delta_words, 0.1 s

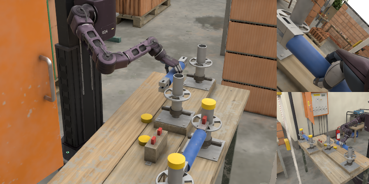R 191 872 1769, 17 98 -4, 94 -17 -29, 34, tips 13 15 104, 18 63 105, 3 61 106, -10 61 103, -23 62 92. Base. Camera 1744, 0 48 88, 100 -1 0

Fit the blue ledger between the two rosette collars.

R up 5 tipaway 0 close 15t499532489i499481495m501490497r501494498l501498500 B500500500
